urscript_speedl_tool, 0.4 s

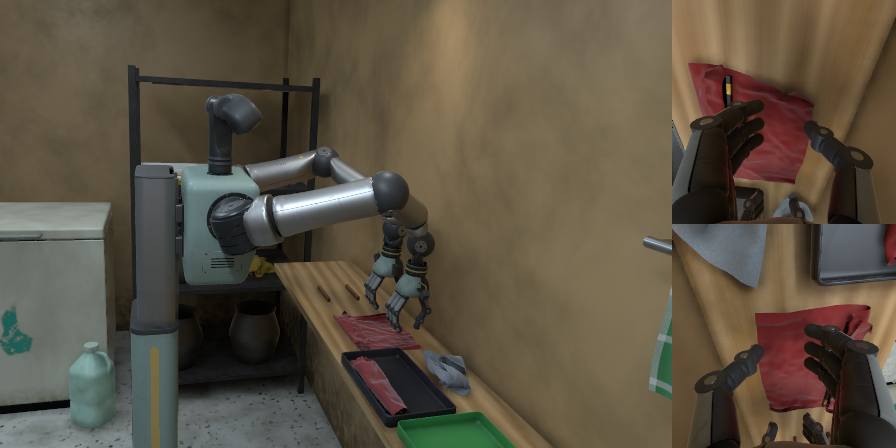R 237 624 1495, -8 100 -2, -95 -8 -31, 46, tips 0 -32 145, 23 31 147, 0 31 147, -23 31 147. L 186 624 1658, -7 100 -2, 95 7 30, 45, tips 0 32 145, 23 -31 147, 0 -31 147, -23 -31 147. Base. Camera 691, 1 23 97, 100 -6 0

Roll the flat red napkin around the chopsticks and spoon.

speedl(in_tool([0.006, -0.044, 0.051, 0.06, 0.01, 0.00]), a=5) # right
rq_move(162) # right
set_thumb([0.000, 0.000, 0.000]) # right
set_index([0.000, 0.000, 0.000]) # right
set_middle([0.000, 0.000, 0.000]) # right
set_ring([0.000, 0.000, 0.000]) # right
speedl(in_tool([-0.018, 0.052, 0.051, -0.04, 0.01, 0.00]), a=5) # left
rq_move(163) # left
set_thumb([0.000, 0.000, 0.000]) # left
set_index([0.000, 0.000, 0.000]) # left
set_middle([0.000, 0.000, 0.000]) # left
set_ring([0.000, 0.000, 0.000]) # left
set_base([0.000, 0.000, 0.000])
